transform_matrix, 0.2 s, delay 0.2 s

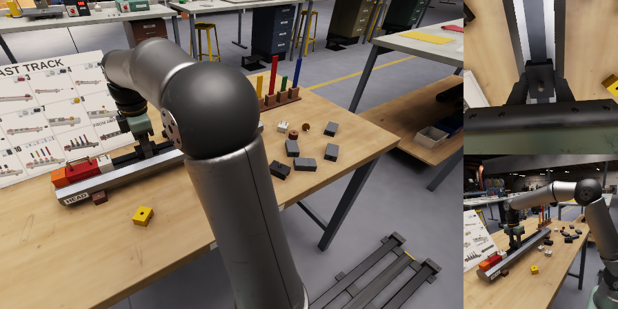R 549 74 927, 0 1 -100, -100 -2 0, 38. Base. Head -30 41. Camera 6 108 1330, 66 -37 -66, -49 -87 0
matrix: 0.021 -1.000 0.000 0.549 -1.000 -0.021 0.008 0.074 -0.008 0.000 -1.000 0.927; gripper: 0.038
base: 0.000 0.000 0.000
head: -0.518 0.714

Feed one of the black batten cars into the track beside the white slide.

matrix: 0.022 -1.000 0.000 0.548 -1.000 -0.022 0.011 0.134 -0.011 0.000 -1.000 0.927; gripper: 0.028
